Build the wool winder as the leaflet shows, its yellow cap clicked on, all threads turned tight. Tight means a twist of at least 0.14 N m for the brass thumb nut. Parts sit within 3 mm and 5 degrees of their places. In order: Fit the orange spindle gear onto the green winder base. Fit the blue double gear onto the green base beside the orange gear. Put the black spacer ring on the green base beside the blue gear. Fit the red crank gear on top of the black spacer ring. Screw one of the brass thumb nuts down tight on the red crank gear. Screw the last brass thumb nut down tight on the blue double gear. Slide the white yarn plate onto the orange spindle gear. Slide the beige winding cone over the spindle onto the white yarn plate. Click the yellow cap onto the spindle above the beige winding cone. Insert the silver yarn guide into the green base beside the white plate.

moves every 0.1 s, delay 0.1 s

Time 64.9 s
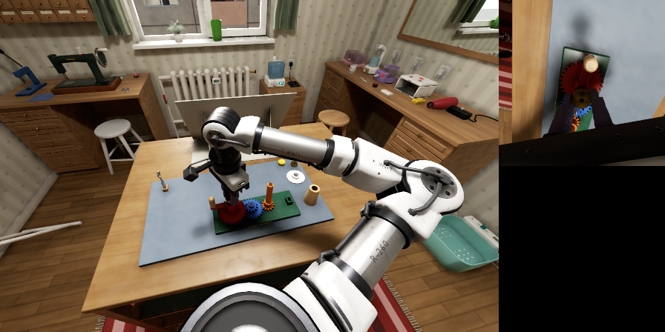C544 R488613329501600501436500576025e574568302 E500544

R500500500
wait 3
R500501500
R501503500
R500505500
R500499500
hold
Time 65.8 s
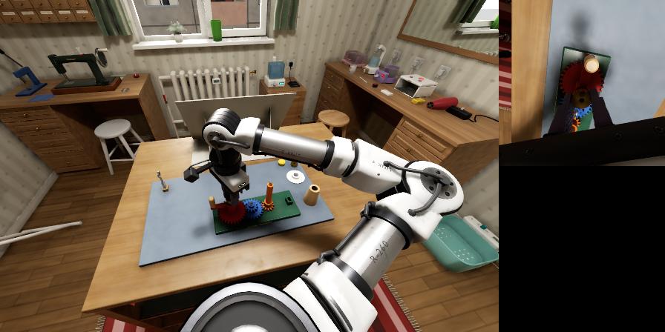C544 R488614329501600500436500576025e574568302 E500544

R500498500
hold
hold
hold
hold
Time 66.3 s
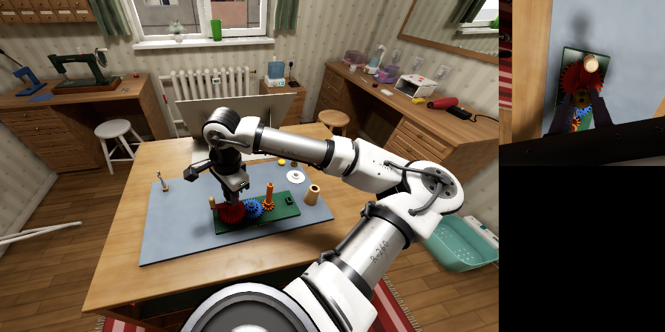C544 R488613329501600500436500576025e574568302 E500544

R500502500
R500503500
R500504500
R500505500
R500505500
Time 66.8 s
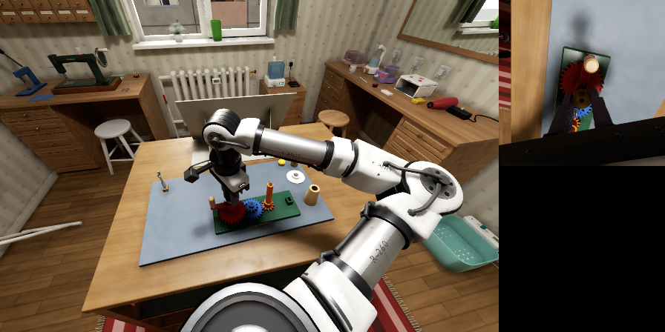C544 R488614329501600500436500576025e574569302 E500544

R500503500
R500500500
hold
hold
hold
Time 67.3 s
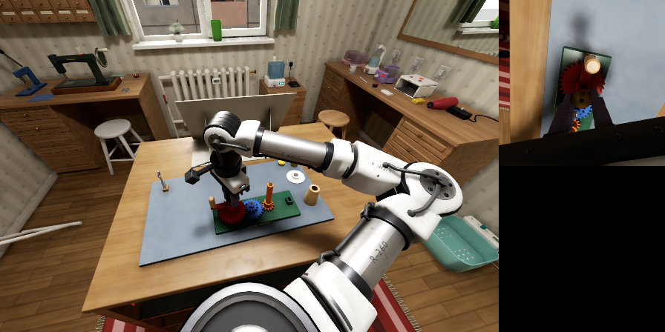C544 R488615329501600500436500576025e574569302 E500544

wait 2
R499500500500508500500
R499501500500518500500
R499501500500533500500
R499500500500547500500
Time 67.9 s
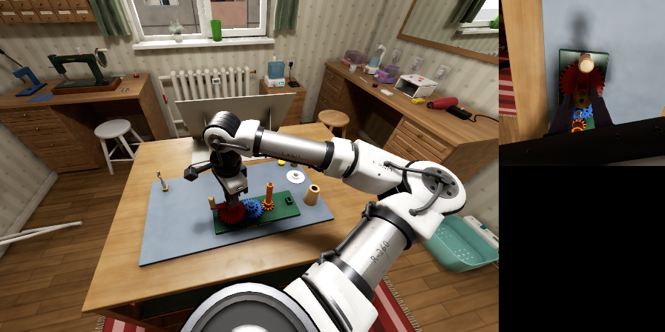C544 R488615329501600500458500591025e574566301 E500544

R499500500500554500500
R499500500501555500500
R499500501501555500500
R499500501500554500500
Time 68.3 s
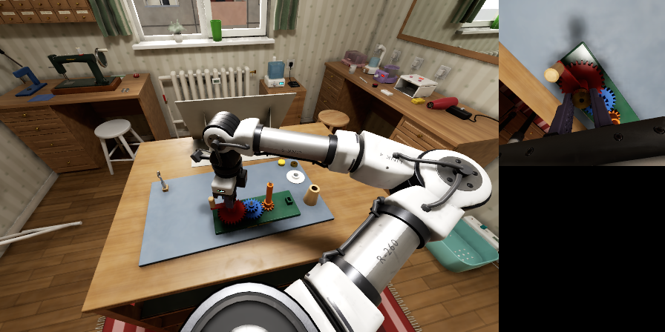C544 R488615328501600500537500593025e574557298 E500544

R499500501501554500500
R499500501501555500500e498489496
R499500502501555500500e501498499
R500500502501555500500e500502501
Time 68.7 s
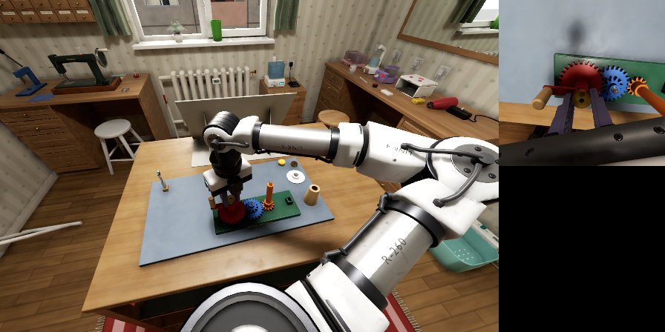C544 R488615328500600500593500537025e573552296 E500544

R500500502501555500500e500500500
R500500502500554500500e500502501
R500500502500554500500e500501501
R500500502501555500500e499496499
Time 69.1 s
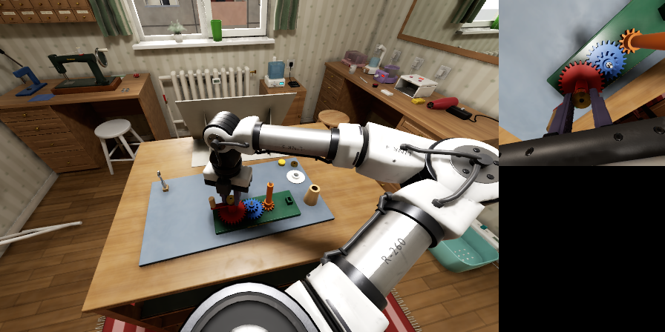C544 R488615328500600500591500458025e573553296 E500544

R501500502501555500500e500499499
R501500502500555500500e498494498
R501500502500555499500
R501500501500551499500e498494499
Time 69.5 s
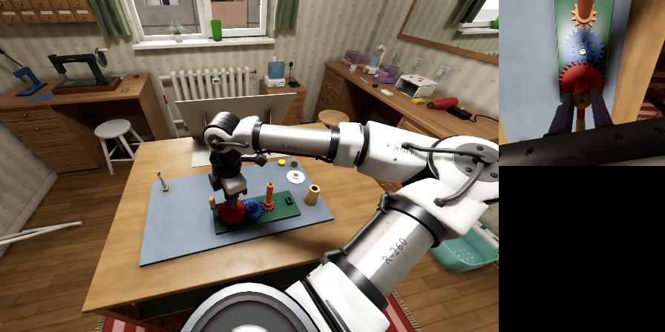C544 R488615328500600500531500405025e572549295 E500544

R501500501500532500500e501507502
hold
R501500501500502499500
hold
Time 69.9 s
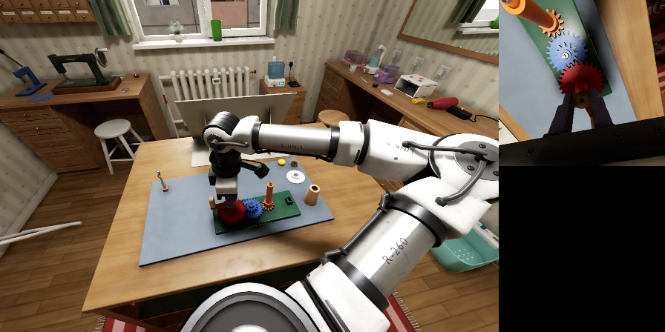C544 R488615328500600500503500400025e572550296 E500544

hold
R501500501500499500510
hold
hold
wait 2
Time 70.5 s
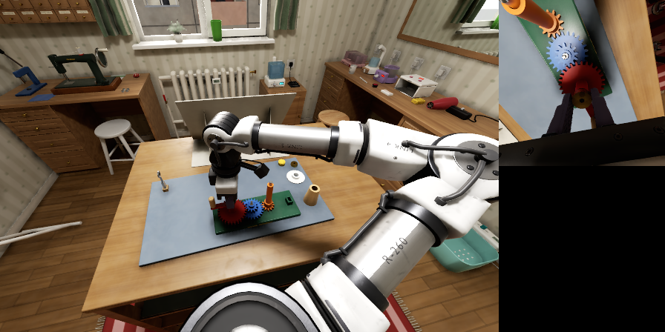C544 R488615329500600500503500400035e572550296 E500544

hold
R500500500500499500500
R500500500500492500500
R500500500500483500500
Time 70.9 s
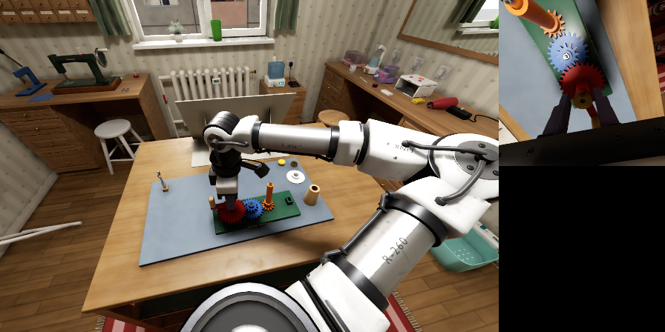C544 R488615329500600500508500400035e573551296 E500544

R500500500500468500500e503515505
R500500500500454500500
R500501500500447500500
R500501499500446500500e503523507
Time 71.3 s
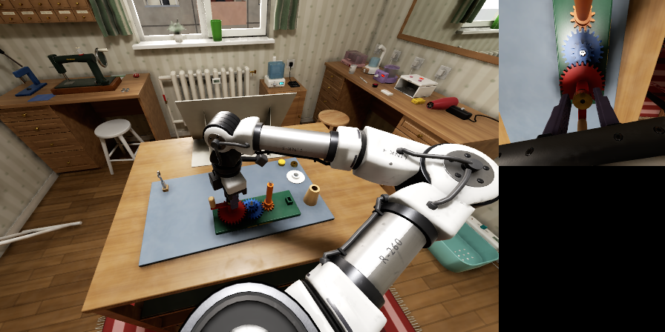C544 R488615329500600500564500423035e574558298 E500544

R500500499500446500500
R500500500500446500500
R500500500500447500500
R500500500500447500500e499521507
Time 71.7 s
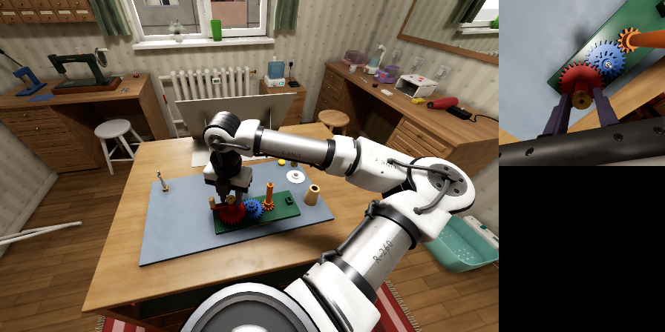C544 R488615329500600500600500493035e574567301 E500544

R500500500500446500500e500517505
R500501500500446500500e500500500
R500500500500446500500
R500500500500447500500e501498499
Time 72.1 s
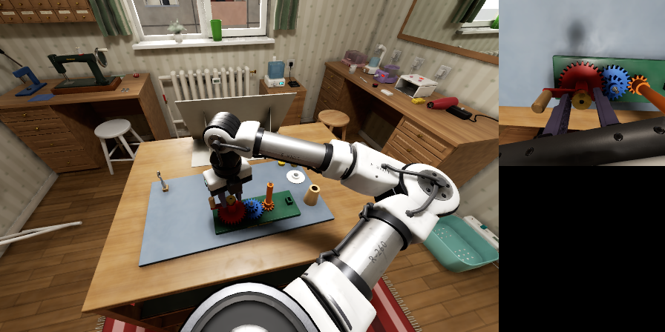C544 R488615329501600500574499567035e574571302 E500544

R500500501500447501500e502496497
R500500500500446500500
R500500500500446500500e501498499
R500500500500446500500
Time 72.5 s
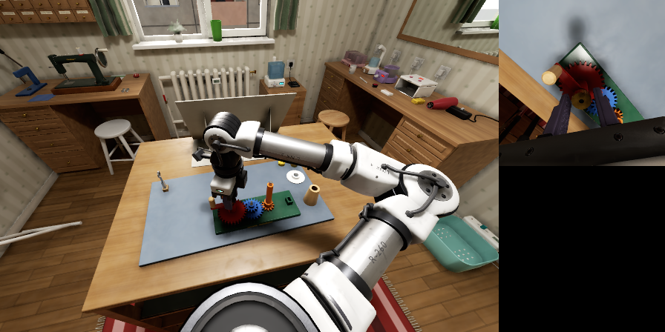C544 R488615329500600500503500600035e574570302 E500544

R500500500500447500500e500507502
R500500500500447500500e499498500
R500500500500446500500e500496499
R500500500500446500500e499502501
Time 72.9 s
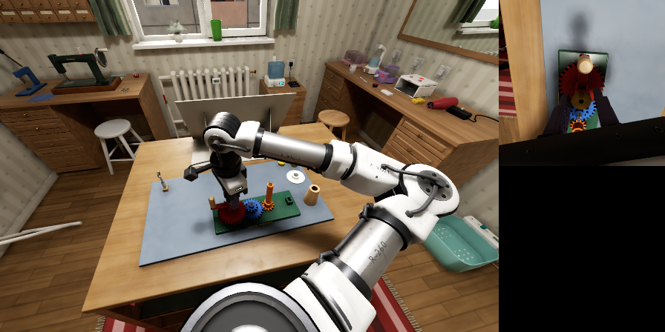C544 R488615329500600501431500572035e574570302 E500544

R500500500500446500500e500497499
R500500500500446500500
R500500500500446500500e499498500
R500500500500447500500e500496499
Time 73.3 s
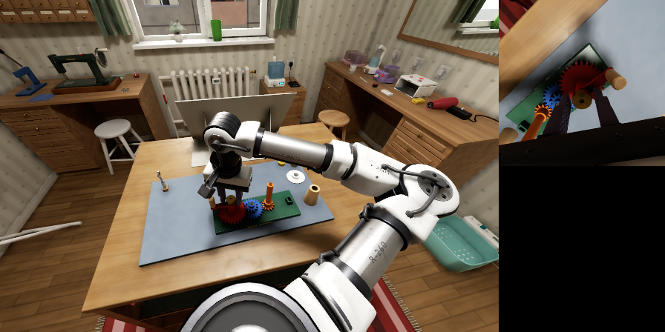C544 R488615329500600501400500500035e574570302 E500544

R500500500500447500500
R500500500500446500500
R500501500500446500500
R500500500500450500500
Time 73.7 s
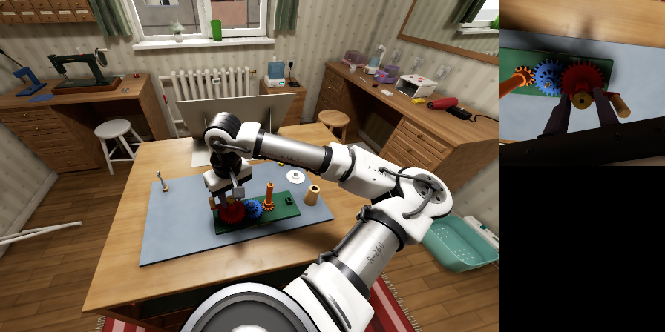C544 R488616329500600501430501428035e574575303 E500544

R500500500500469500500
R500500500500489499500
hold
R500500500500500500465
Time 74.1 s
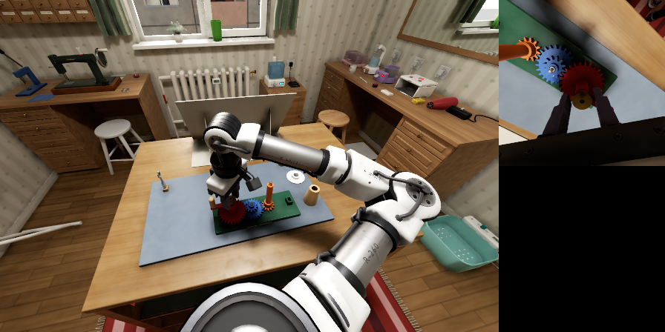C544 R488615329501600501453501412035e573577304 E500544

hold
R500500500
hold
hold
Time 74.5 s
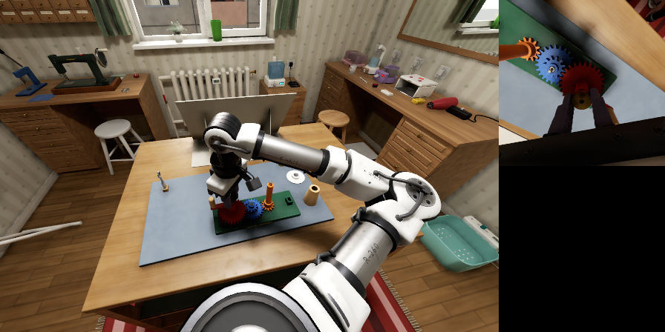C544 R488615329500600501453501412025e573577304 E500544

hold
R500500500500502500500
R500500500500514500500
R500500500500528500500
R500500500500540500500
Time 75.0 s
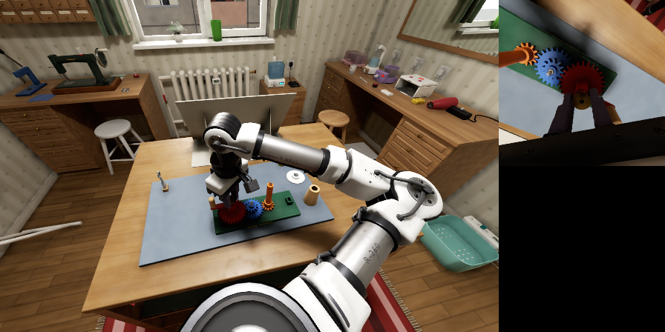C544 R488616329500600501436501423025e574576304 E500544

R500500500500548500500
R500500500500552500500
R500500501500553500500
R500500501500553500500e501478493
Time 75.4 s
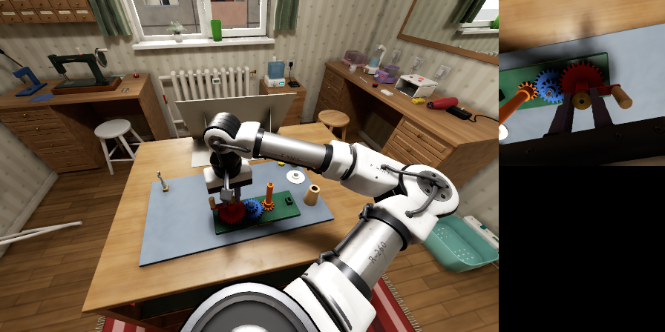C544 R488616329500600500401500488025e574569302 E500544

R500499501500553500500
R500499501500553500500
R500499501500552500500
R500499501500552500500
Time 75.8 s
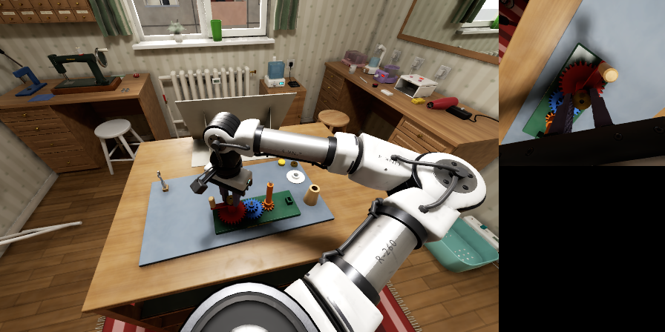C544 R488615328500600500421500561025e574560299 E500544

R500499501500553500500
R500499501500553500500
R500499501500553500500e498492498
R500499501500553500500e499496499
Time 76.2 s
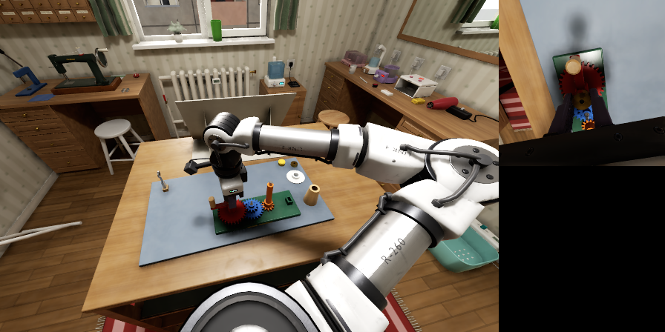C544 R488616328500600500488500599025e573553296 E500544

R500499501500553500500e500499500
R500499501500552500500e500499500
R500499501500552500500e500503501
R500499501500553500500e500502501
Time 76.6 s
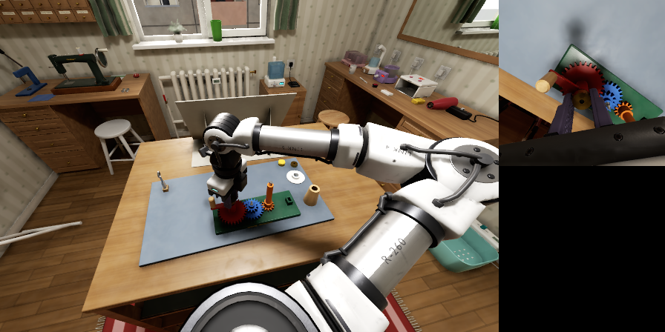C544 R488616328500600501562499579025e573553296 E500544

R500499501500553500500e499497499
R500499501500553500500e500500500
R500499501500553500500e499496499
R500499501500553500500e500501501
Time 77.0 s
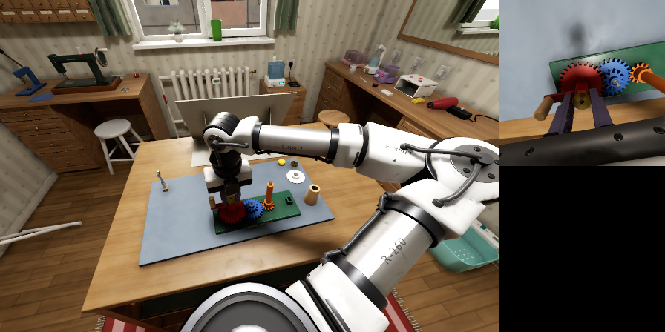C544 R488615328500600500599500512025e573552296 E500544

R500499501500553500500e500499500
R500499501500552500500e502504501
R500499501500552500500e500499500
R500499501500553500500e500499500
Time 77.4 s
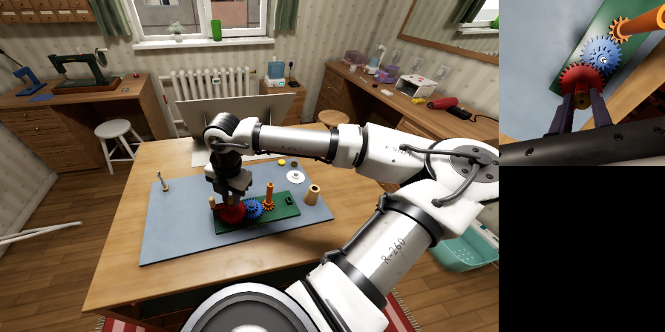C544 R488616328500600500579500438025e573553296 E500544

R500499501500553500500e500499499
R500498501500553500500
R500498501500549500500e496482494
R500498501500531500500
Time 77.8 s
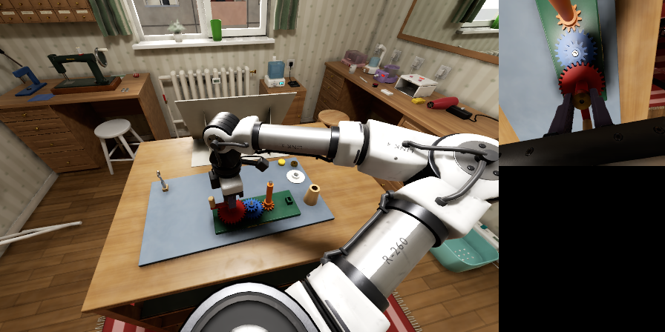C544 R488616328500600500513500401025e572549295 E500544

hold
R500498501500502500500
hold
hold
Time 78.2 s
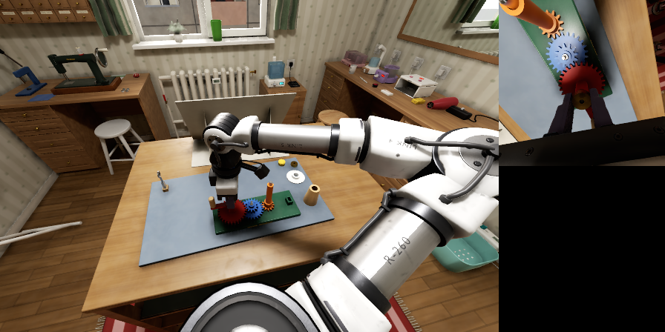C544 R488616328500600500503500400025e572548295 E500544

R500498501500500500510
hold
hold
R500499500500499500500
R500500499500498500500
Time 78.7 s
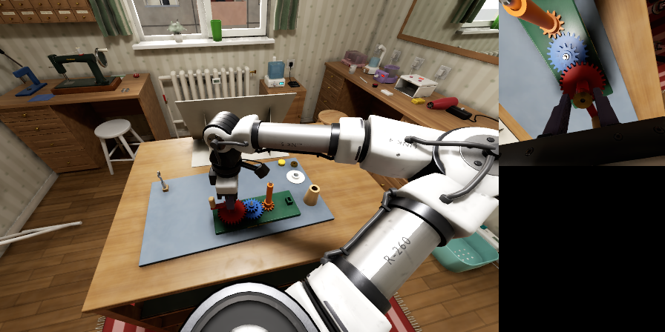C544 R488615329500600500503500400035e572547294 E500544

R500501500500492500500
R500501500500482500500
R500501500500467500500
R500500499500454500500e504521507
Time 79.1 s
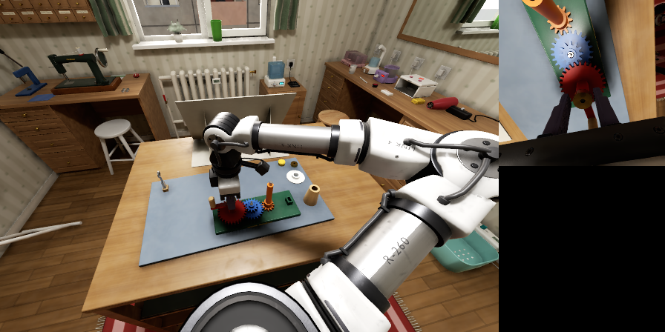C544 R488616329500600500530500405035e573551296 E500544

R500500500500448500500
R500501500500446500500
R500501500500446500500
R500500500500447500500e501523508
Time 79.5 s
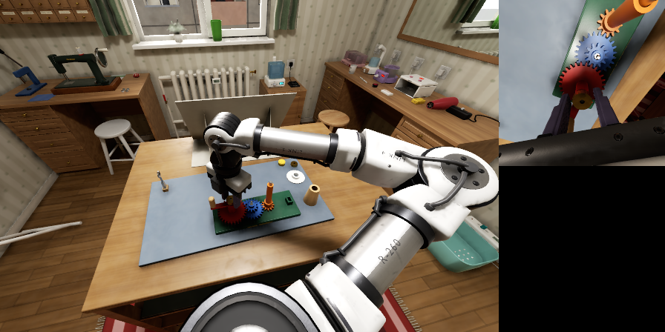C544 R488616329500600500589500455035e574560299 E500544

R500500500500447500500
R500500500500446500500
R500500500501446500500
R500500500500446500500
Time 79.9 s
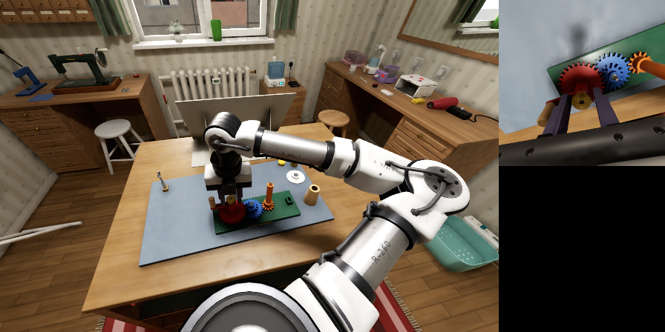C544 R488616329500600501595500532035e574569301 E500544

R500500499500446500500e500504501
R500500500500447500500e500499500
R500500500500447500500e501501500
R500500500500446500500e500496499
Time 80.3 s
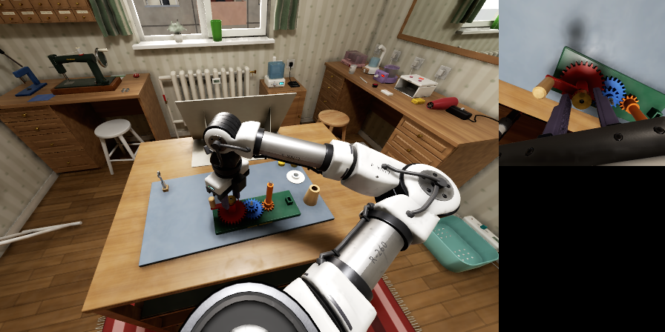C544 R488616329500600500543500590035e574571302 E500544

R500500500500446500500
R500500500500446500500e500507502
R500500500500447500500e501498499
R500500500500447500500
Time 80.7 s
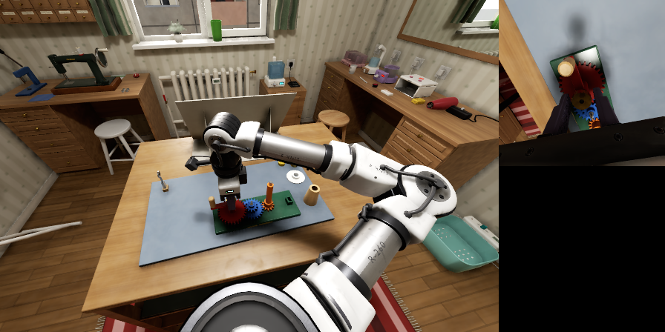C544 R488615329500600500464500593035e574570302 E500544

R500500500500446500500e501498499
R500500500500446500500e501495498
R500500500500446500500
R500500500500446500500e501502500
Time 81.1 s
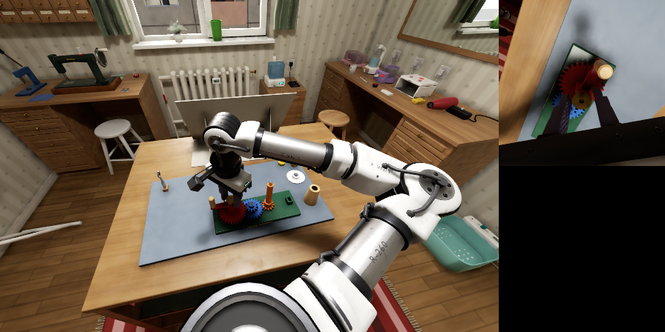C544 R488615329500600501408500539035e574571302 E500544

R500500501500447500500e499497500
R500500500500447500500
R500500500500446500500e500497499
R500501500500446500500e501495498
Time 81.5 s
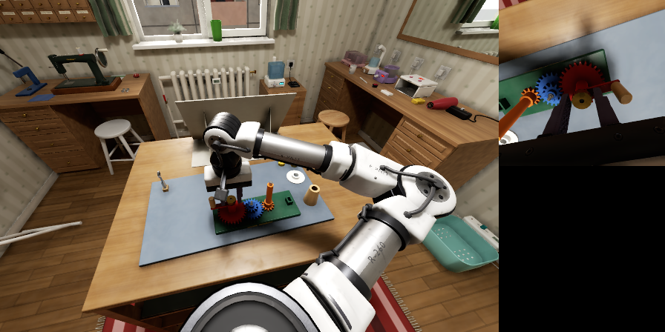C544 R488616329500600501408500461035e574571302 E500544

R500500500500446500500
R500500500500450500500
R500500500500469500500
R500500499500489500500
